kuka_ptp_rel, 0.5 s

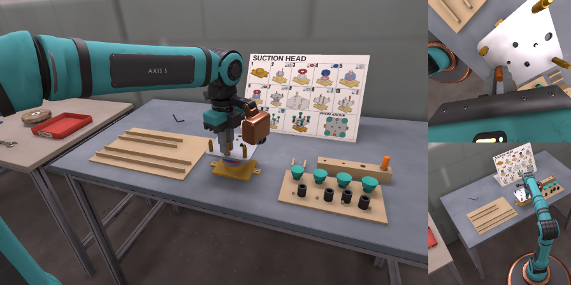R joints 11 -8 110 0 77 91, 565 -98 934, 0 0 -100, 98 -20 0, 14. Camera 60 -453 1315, 68 53 -51, 58 -81 -8

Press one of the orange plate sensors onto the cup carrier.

PTP_REL {A1 0.03, A2 0.21, A3 0.23, A4 -0.01, A5 -0.36, A6 -0.03}
GRIP(0.0)
